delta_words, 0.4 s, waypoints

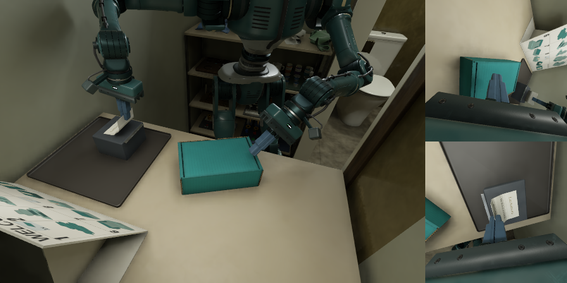R -249 387 539, -11 99 4, -94 -11 31, 0. L 129 403 418, -65 71 -28, -73 -68 -3, 0. Base. Camera 529, 3 67 74, 100 -4 0

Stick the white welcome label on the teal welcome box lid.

R left 31 up 74 away 10 tipaway 0 open 1 L right 0 B500500500
